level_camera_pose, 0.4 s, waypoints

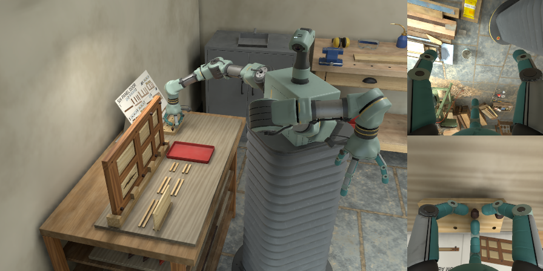R -192 1146 1926, 0 100 0, -71 0 -71, 28, tips 0 -22 133, 19 11 133, -19 11 132. L 426 729 909, 0 100 0, -35 0 94, 142, tips 0 82 147, 71 -41 147, -71 -41 147. Base. Camera 2012, -1 53 85, 100 3 0
R452786732500600500429500429028t500500500i500500500m500500500 L606682477500600500465500594142t500500500i500500500m500500500 B500500500

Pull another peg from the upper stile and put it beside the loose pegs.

R453775729493600502429496429028t500500499m501499500
